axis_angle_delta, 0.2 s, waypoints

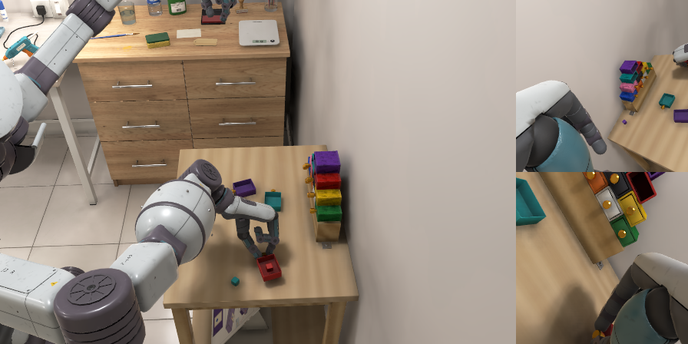R 786 -75 841, 16 -42 -89, 98 17 10, 1, tips 21 42 153, 24 71 155, 9 55 81. L 685 471 1208, 0 0 -100, -81 59 0, 12, tips 21 -36 153, 23 -81 155, 9 -54 93. Base. Camera 744 -831 1834, 3 72 -69, 100 -5 -1

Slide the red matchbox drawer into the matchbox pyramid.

right position: -0.1 0.1 1.0; rotation: -0.88 -0.34 -0.34 0.5; gripper: 0.0; thumb: 0.1 0.6 -0.1; index: 0.0 -0.5 -0.1; middle: 0.0 0.0 0.0
left position: 0.0 0.0 0.0; rotation: -0.03 -0.53 -0.85 0.5; gripper: 1.2; thumb: 0.0 0.0 0.0; index: 0.0 0.0 0.0; middle: 0.0 0.0 -0.1
base: 0.0 0.0 0.0
